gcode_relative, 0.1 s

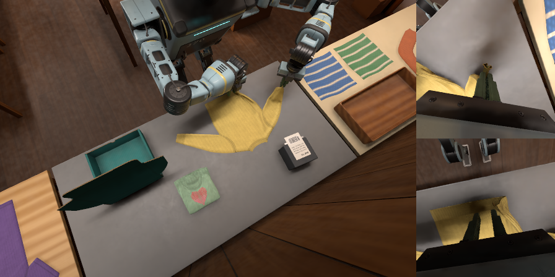R 346 27 48, -1 3 -100, -4 100 3, 25. L 450 260 96, 1 -1 -100, 72 70 0, 3. Base. Camera 783 -379 956, -28 18 -94, 49 87 2

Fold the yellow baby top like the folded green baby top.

T1 G91 G1 X2.3 Y-7.7 Z5.0 A-0.4 B0.1 C1.0 S24.7
T2 G91 G1 X-0.4 Y-2.1 Z1.7 A0.0 B0.0 C0.0 S0.0
